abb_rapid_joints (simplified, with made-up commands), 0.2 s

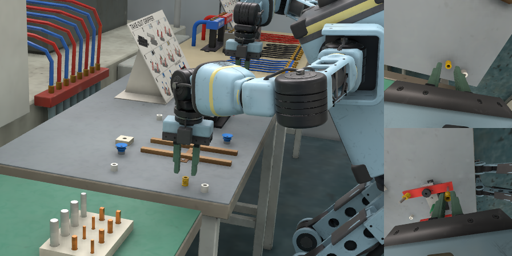R joints 135 46 -99 130 -80 85 -7, 382 -168 132, 0 1 -100, -100 0 0, 14. L joints 114 84 -94 121 85 -83 -48, 395 415 42, 0 0 -100, -100 -7 0, 30. Torso joints 370. Base. Camera 68 1643 581, 24 -92 -32, -96 -27 6
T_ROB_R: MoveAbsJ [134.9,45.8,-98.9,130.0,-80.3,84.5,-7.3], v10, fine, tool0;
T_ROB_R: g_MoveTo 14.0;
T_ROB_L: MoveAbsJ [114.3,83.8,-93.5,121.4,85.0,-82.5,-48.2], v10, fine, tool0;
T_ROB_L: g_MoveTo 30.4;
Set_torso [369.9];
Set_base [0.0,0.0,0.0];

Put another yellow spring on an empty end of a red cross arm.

T_ROB_R: MoveAbsJ [134.4,45.2,-99.0,129.9,-80.9,84.1,-6.8], v30, fine, tool0;
T_ROB_R: g_MoveTo 8.2;
Set_base [0.2,-0.2,0.0];
